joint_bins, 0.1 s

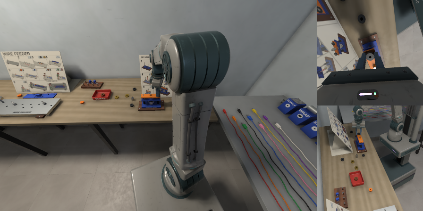R joints -6 9 -13 107 2 63 113, 486 -47 118, 0 0 -100, -85 53 0, 25. Torso joints 344. Camera -1 123 556, 64 -23 -73, -33 -94 0

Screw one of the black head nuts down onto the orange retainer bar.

128 128 128 128 128 128 130 0 128
